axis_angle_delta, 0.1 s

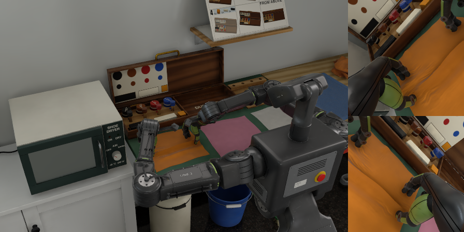R 442 196 16, -1 -1 -100, 98 20 -1, 42, tips 15 18 124, 24 75 126, 6 75 125, -10 40 66, -21 39 59. L 443 388 15, 0 0 -100, -98 21 0, 43, tips 15 -18 124, 24 -76 126, 6 -75 125, -10 -40 66, -21 -39 59. Base. Camera -753 804 1056, 76 -33 -57, -40 -92 0

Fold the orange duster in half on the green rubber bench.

right position: 0.0 -0.1 -0.5; rotation: -0.53 0.85 -0.02 0.8; gripper: 2.5; thumb: 0.0 1.2 0.0; index: 0.0 -1.2 0.0; middle: 0.0 -1.2 0.0; ring: 0.0 0.0 0.0; little: 0.0 0.0 0.0
left position: 0.0 0.0 -0.4; rotation: -0.22 0.89 -0.40 0.4; gripper: 2.6; thumb: 0.0 -1.2 0.0; index: 0.0 1.2 0.0; middle: 0.0 1.2 0.0; ring: 0.0 0.0 0.0; little: 0.0 -0.1 0.0
base: 0.0 0.0 0.0
